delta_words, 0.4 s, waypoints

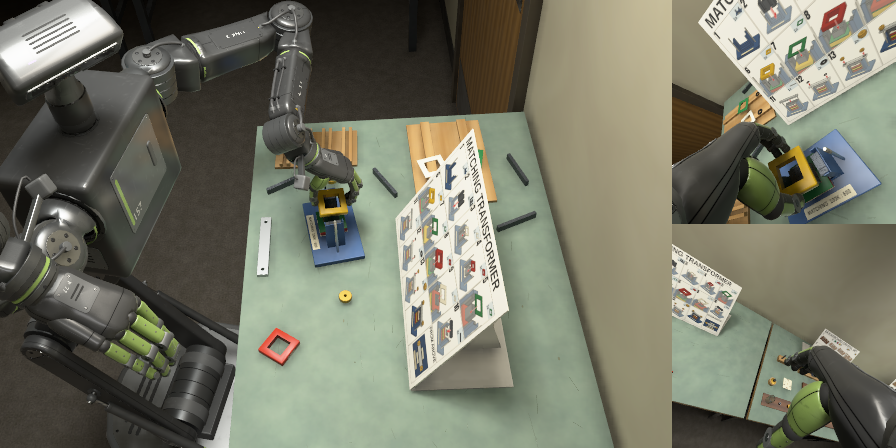R -301 735 442, 0 100 0, 98 0 -21, 96, tips 15 -12 123, 21 106 124, 4 106 125, -13 107 122, -28 104 102. L -78 1122 1006, -13 99 6, -97 -12 -19, 56, tips 15 -10 125, 24 -80 125, 6 -80 125, -10 -43 55, -22 -41 51. Base. Camera 1234, -5 77 64, 100 6 0

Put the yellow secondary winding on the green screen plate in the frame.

R right 0 tipaway 0t500500500i500500500 L left 1 down 11 near 1 tipnear 4 cw 1 tipright 2 close 15t502488499i500505500m500507499r500500500l500500500 B500500500
